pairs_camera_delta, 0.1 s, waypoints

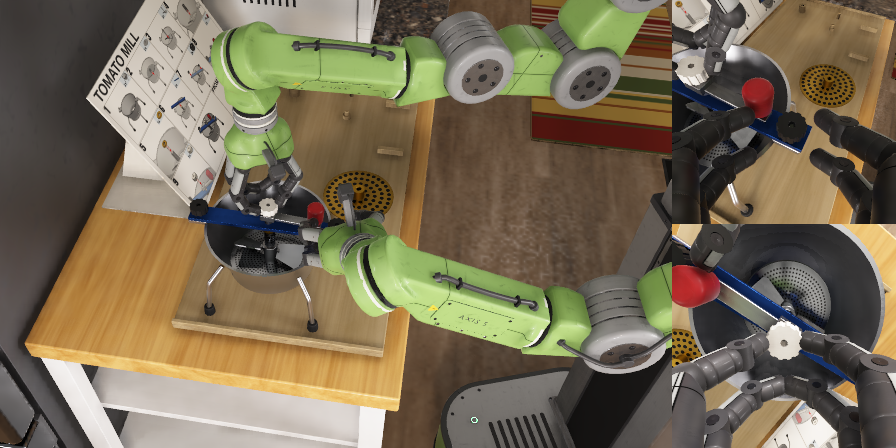R -109 -42 1101, 0 65 76, -91 31 -27, 20, tips 18 -17 146, 18 19 146, -18 5 141, -18 -5 141. L 0 11 1074, -22 -19 96, 96 -20 18, 45, tips 18 30 146, 18 -30 147, -18 -30 146, -18 30 146. Base. Camera 1003, 0 -65 -76

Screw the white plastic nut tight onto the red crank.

R: position x=+13 y=+0 z=+0 rotation rx=+0.0 ry=+25.2 rz=+28.4 grip=-14 thumb thumb_x=+0 thumb_y=+32 thumb_z=-18 index index_x=+0 index_y=-44 index_z=-28 middle middle_x=+0 middle_y=-28 middle_z=-18 ring ring_x=+0 ring_y=+28 ring_z=-18 | L: position x=+0 y=+0 z=-1 rotation rx=+0.0 ry=-0.4 rz=-0.3 grip=-1 thumb thumb_x=+0 thumb_y=+1 thumb_z=+0 index index_x=+0 index_y=+2 index_z=+0 middle middle_x=+0 middle_y=+0 middle_z=+1 ring ring_x=+0 ring_y=+0 ring_z=+1 | base forward=+1 left=+0 turn_left=+0.0
